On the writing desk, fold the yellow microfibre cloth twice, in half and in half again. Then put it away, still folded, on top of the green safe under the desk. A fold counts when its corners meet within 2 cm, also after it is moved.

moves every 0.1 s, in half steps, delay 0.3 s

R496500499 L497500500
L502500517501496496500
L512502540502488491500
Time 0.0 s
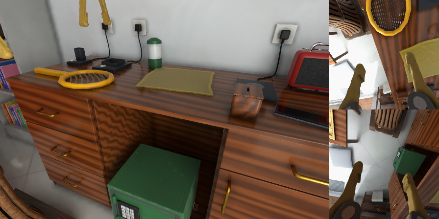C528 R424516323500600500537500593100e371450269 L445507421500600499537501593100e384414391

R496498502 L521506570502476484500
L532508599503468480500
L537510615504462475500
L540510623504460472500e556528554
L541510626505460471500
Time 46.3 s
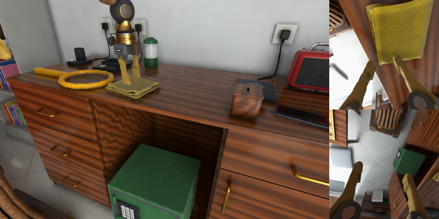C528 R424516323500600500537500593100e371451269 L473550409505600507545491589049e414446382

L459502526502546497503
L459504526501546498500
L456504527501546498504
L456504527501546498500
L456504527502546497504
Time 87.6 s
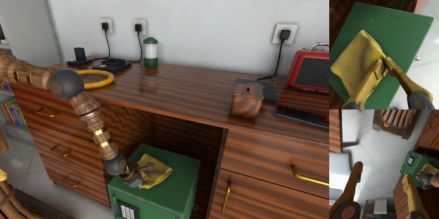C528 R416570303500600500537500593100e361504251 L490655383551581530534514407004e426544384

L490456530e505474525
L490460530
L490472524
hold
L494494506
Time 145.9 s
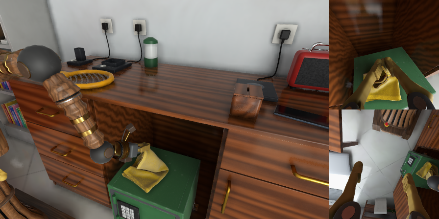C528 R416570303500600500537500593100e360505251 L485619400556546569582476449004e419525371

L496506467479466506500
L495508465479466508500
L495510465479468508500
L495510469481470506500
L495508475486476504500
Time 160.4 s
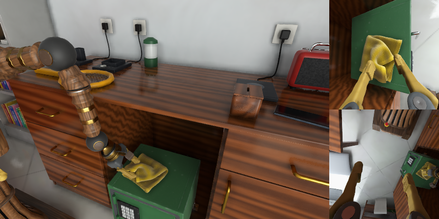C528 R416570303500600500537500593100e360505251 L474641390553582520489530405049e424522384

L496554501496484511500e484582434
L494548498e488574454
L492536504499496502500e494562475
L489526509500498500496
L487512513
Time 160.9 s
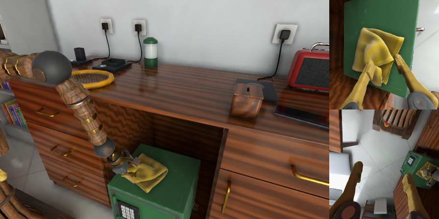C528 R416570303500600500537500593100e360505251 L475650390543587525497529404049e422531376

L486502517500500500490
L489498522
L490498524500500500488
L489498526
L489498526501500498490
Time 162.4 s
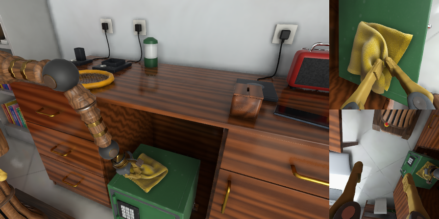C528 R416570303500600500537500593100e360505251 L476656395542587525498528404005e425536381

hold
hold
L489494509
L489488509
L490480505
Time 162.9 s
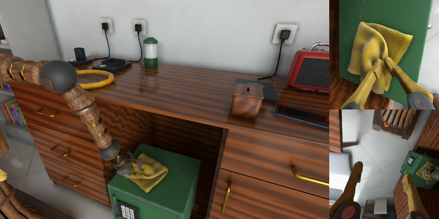C528 R416570303500600500537500593100e360505251 L476656395542587525499529404004e424536379

L491476503
L493478502
hold
hold
hold
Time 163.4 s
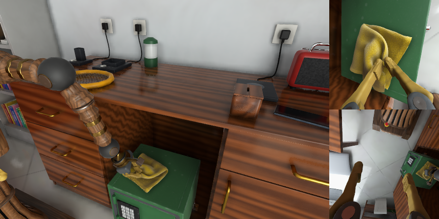C528 R416570303500600500537500593100e360505251 L476653394542587525499528404004e424534378

L486498510
hold
hold
hold
L491496501501492498500e491522476
L499494491499482496500e488528467
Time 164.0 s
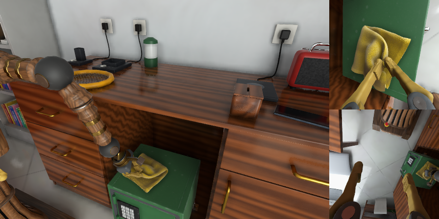C528 R416570303500600500537500593100e360505251 L477652394542587525499529404004e423533377

L507492479500472494500e492528479
L511488472501466492500e505524510
L514492471501460490500e519528540
L516494470499456491500
L516500470499456491500
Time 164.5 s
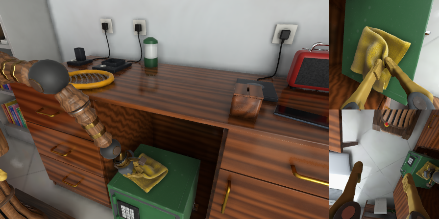C528 R416570303500600500537500593100e360505251 L479651392541587528507528404004e421535371

L516508470499456491500
L513510473501462492500
L509508478500468494500
L504502487499480496500
hold
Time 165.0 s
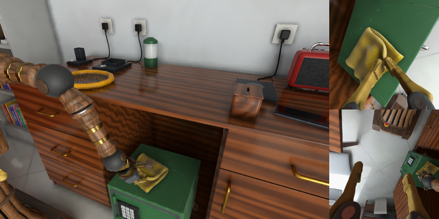C528 R416570303500600500537500593100e361504251 L483652385535584541539527412004e423542376

hold
hold
hold
hold
hold
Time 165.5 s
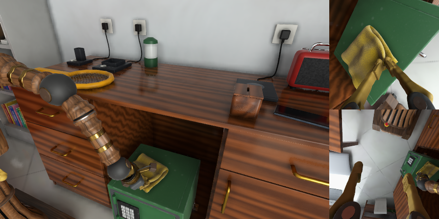C528 R416570303500600500537500593100e361504251 L485653382532583545549526417004e423545376

L496496499
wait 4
L496498499502500501500
L507500498
L516504497504498501500
L518508497
L516510497
L504510499
L497508501
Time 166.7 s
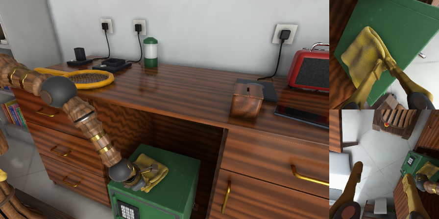C528 R416570303500600500537500593100e361504251 L486653382531583546549527417004e423548377

L494502500
L496494494500500500510
L499488489
L500482487500500500517
L502474486
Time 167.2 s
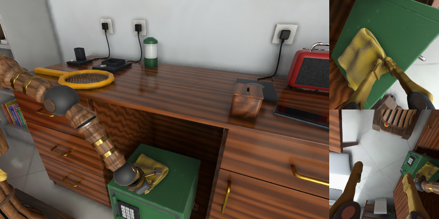C528 R416570303500600500537500593100e361504251 L489656381530583547550528418004e422555378

L501466485498500499520
L499452491
L495446496
L493456502
L493472502
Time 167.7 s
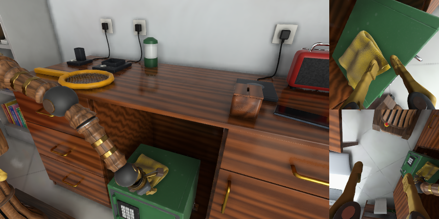C528 R416570303500600500537500593100e361504251 L491653378530583547550528418038e422554377

hold
hold
hold
hold
L486494510499494496500
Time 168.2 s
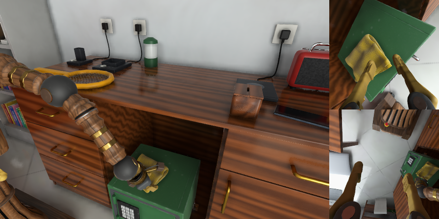C528 R416570303500600500537500593100e361504251 L491646378530583546550528418044e423546377

L479492520499484491500
L467488529499474485500
L461488536498466480500
L458486539496460480500
L457486543494458479500
L456486544494458479500
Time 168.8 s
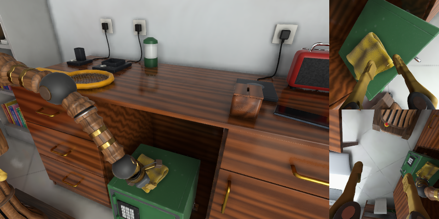C528 R416570303500600500537500593100e361504251 L489645380530582548557525422044e423544376

L456486544497458478500
L453492546497458478500
L453498546497458478500
L450504549496458480500e501514503
L450510549496458480500e502516507
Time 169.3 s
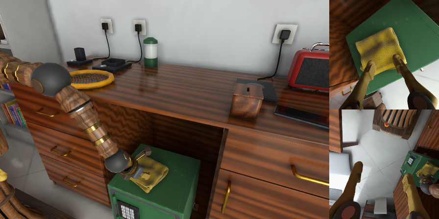C528 R416570303500600500537500593100e361504251 L480643389527580554580512441044e422536373

L448512550496458480500
L448514550496460480500
L452514545497464482500
L460512538497472484500
L474506523499482489500
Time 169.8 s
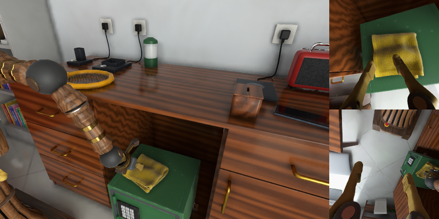C528 R416570303500600500537500593100e360505251 L471644399522578559595497468044e420534371

hold
hold
hold
hold
L494516500497498501500
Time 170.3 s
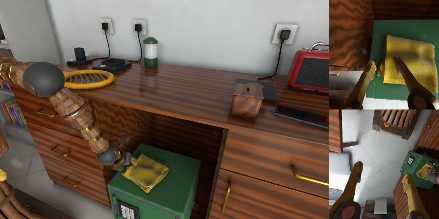C528 R416570303500600500537500593100e360505251 L464647405518577561598487487044e419535369

L492532498
L492542498
L494536498499500497494
L500522500500500494500
L506510500498500493488
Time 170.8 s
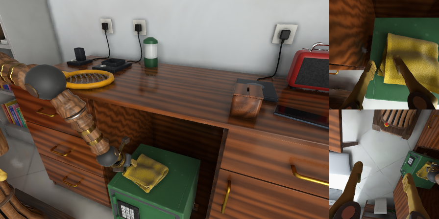C528 R416570303500600500537500593100e360505251 L464651405517577561599488488044e420539370

L509502499499500496500
L511496499499500502490
L508494501501500504490
L506492502500500506497
L504486501
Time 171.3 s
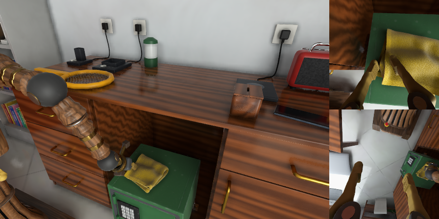C528 R416570303500600500537500593100e360505251 L465654405519577561598485488026e420542369

L502478501
L500470500
L497468501
L497474501
hold
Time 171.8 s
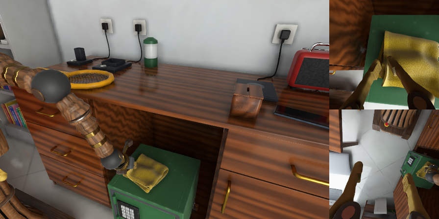C528 R416570303500600500537500593100e360505251 L467652405516578561599488489017e421541372

hold
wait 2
L498498499
L495498496500498500500
L492500491497490501500
L488502486494482500506
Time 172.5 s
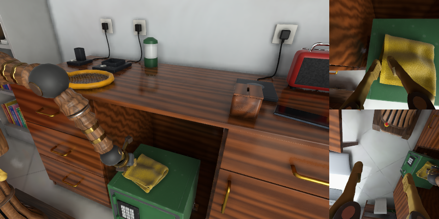C528 R416570303500600500537500593100e360505251 L467648405516578561599488488017e421537372

L484502478491472501500
L481502475489468501512
L480502470489464501500
L480504472489464501508
L478504472489464503500
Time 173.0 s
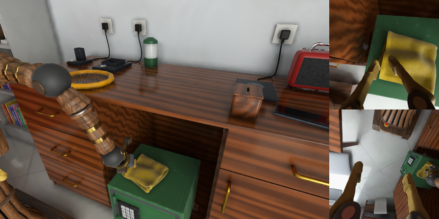C528 R416570303500600500537500593100e360505251 L465649402509580560599489500026e422537374

L480508477490470499508
L488516486494480492500
L492524493500492487500
L494526498503498484500
L496520499505500485497
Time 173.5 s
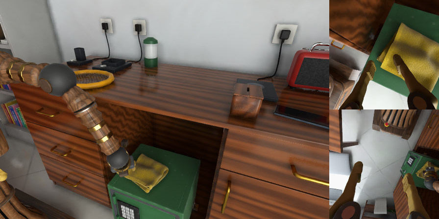C528 R416570303500600500537500593100e360505251 L462650397495584554596490525046e424538378

L501512503
L503504503502502494490
L507500504
L507496504498500506494
L505494504494500519500
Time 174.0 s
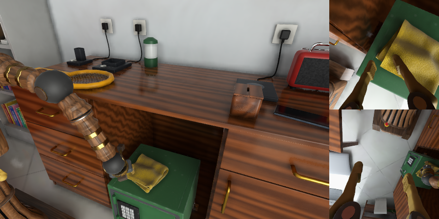C528 R416570303500600500537500593100e360505251 L461655396501583556594481527040e422542374

L504490506491500529495
L503488505491500533500
L503490505493500527493
L504492506494500517495
L504494506498500508492
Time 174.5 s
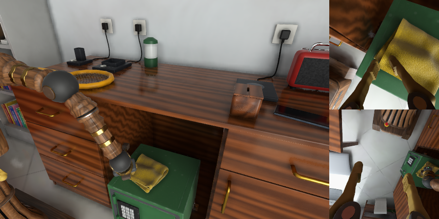C528 R416570303500600500537500593100e360505251 L463654397493584553596491527025e424544379

L506496506499500504500
L505498504499500502487
L503498503
hold
hold
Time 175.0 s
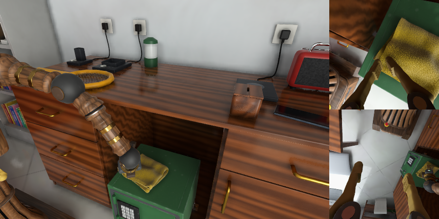C528 R416570303500600500537500593100e360505251 L465653398483585551596503527003e425548385

hold
L495496503500500500495
hold
hold
L496492501
L495484503
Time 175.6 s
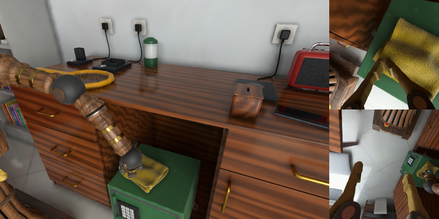C528 R416570303500600500537500593100e360505251 L466654398483585551596503527000e425549385

L496476507
L495476509
hold
hold
hold
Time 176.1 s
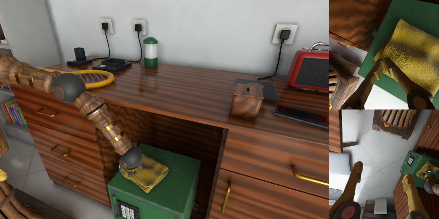C528 R416570303500600500537500593100e360505251 L466652398483585551596503527000e426547385

hold
L492496498502500494500
L490496497503500490512
L485496493503502484500
L481496494504500482526
L480496491505500478500
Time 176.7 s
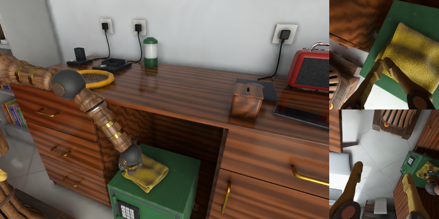C528 R416570303500600500537500593100e360505251 L466650399483585551596502528000e426544385

L480496491506500477524
L485506495507500473500
L489518496507500471500
L492528499507500471500
L492528499508500475496
